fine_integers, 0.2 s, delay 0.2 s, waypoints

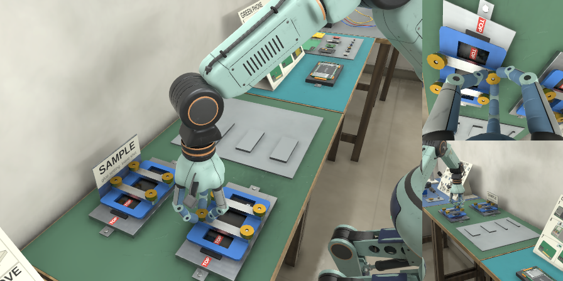R 394 387 51, 0 0 -100, 98 -17 0, 20, tips 0 -17 146, 18 5 146, -13 12 145. Base. Camera 137 805 554, 40 -73 -56, -88 -47 -2
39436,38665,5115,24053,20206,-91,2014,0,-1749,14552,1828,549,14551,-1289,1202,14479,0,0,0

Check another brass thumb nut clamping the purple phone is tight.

39461,38685,5284,26336,17024,-36,522,0,19,13581,-1012,235,13050,54,-959,13178,-3,35,5
